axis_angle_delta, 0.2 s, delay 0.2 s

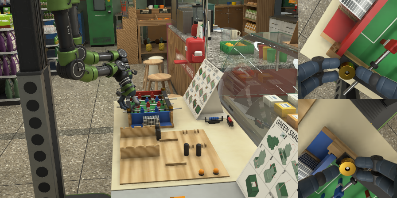R 358 18 889, -1 0 -100, -75 66 1, 24, tips 0 -21 129, 12 20 130, -12 20 131. L 357 377 888, -1 0 -100, 55 -84 -1, 24, tips 0 21 129, 12 -19 130, -12 -20 131. Base. Camera 340 -1879 1559, 6 95 -31, 100 -8 -4

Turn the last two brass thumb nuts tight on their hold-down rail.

right position: 0.0 0.0 0.0; rotation: 0.00 -0.01 1.00 56.8; gripper: 2.5; thumb: 0.0 -0.1 0.0; index: 0.0 0.1 0.0; middle: 0.0 -0.1 0.0
left position: 0.0 0.0 0.1; rotation: 0.00 0.00 1.00 56.8; gripper: 2.4; thumb: 0.0 -0.1 0.0; index: 0.0 0.0 0.0; middle: 0.0 0.0 0.0
base: 0.0 0.0 0.0
